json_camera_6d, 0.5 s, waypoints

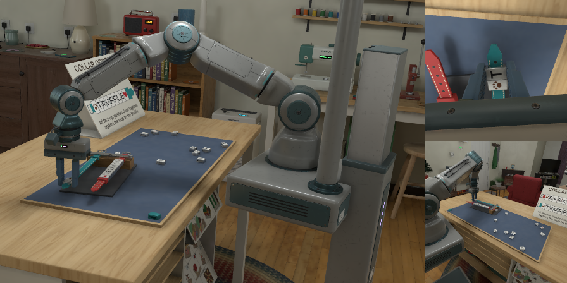R -388 107 1483, -6 95 29, -99 -9 9, 27. Camera 601, 6 -96 -28
{"arm": {"position": [-0.388, 0.107, 1.483], "rotation": [-0.113, 0.284, -0.952, -0.992, -0.093, 0.090], "gripper": 0.027}}

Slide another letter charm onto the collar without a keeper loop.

{"arm": {"position": [-0.386, 0.095, 1.487], "rotation": [-0.116, 0.283, -0.952, -0.991, -0.094, 0.093], "gripper": 0.038}}
